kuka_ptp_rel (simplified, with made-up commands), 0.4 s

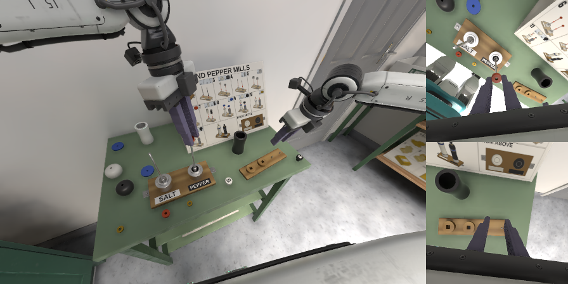R joints 119 73 -122 116 -93 68 31, 465 -339 87, 29 6 -96, 21 -98 1, 34. L joints 115 14 -99 85 -57 84 -54, 426 -17 205, -10 -15 -98, 84 -54 0, 22. Torso joints 360. Base. Camera 148 -17 469, 68 -14 -72, -21 -98 0

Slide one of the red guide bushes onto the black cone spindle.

L: PTP_REL {A1 -0.54, A2 0.03, A3 -0.32, A4 0.52, A5 -0.52, A6 -0.72, A7 0.23}
L: GRIP(15.2)
